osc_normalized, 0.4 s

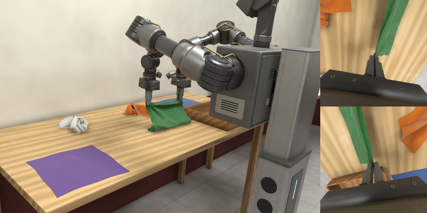R 554 -145 933, 0 0 -100, 100 -3 0, 7. L 567 84 941, 0 0 -100, -100 3 0, 2. Base. Camera -481 1079 1346, 67 -69 -28, -70 -71 7

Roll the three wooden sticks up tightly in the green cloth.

[0.161, -0.006, -0.150, 0.000, 0.000, 0.000, 0.87, 0.166, -0.005, -0.158, 0.000, 0.000, 0.000, 0.99, 0.000, 0.000, 0.000]
